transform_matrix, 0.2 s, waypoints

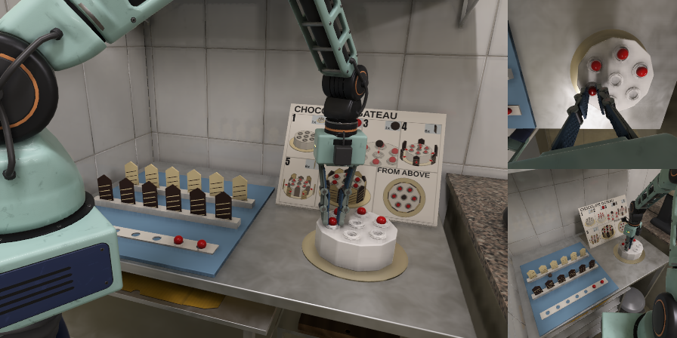R 582 -17 892, 1 0 -100, 75 -66 1, 19. Base. Camera -16 -477 1251, 60 73 -33, 78 -63 2
matrix: 0.658 0.753 0.010 0.582 0.753 -0.658 -0.001 -0.017 0.006 0.008 -1.000 0.892; gripper: 0.019
base: 0.000 0.000 0.000

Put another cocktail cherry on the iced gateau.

matrix: 0.658 0.753 0.010 0.581 0.753 -0.658 -0.001 -0.017 0.006 0.008 -1.000 0.892; gripper: 0.034
